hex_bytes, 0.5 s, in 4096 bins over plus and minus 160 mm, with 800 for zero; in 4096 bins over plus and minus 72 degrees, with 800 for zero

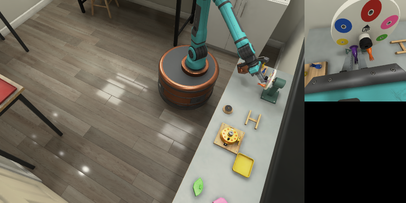R 675 1062 804, 58 64 -50, -49 -21 -85, 15. Base. Camera 1952, -3 85 52, 100 3 0

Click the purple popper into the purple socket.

81480181D80780B807FFF800800800
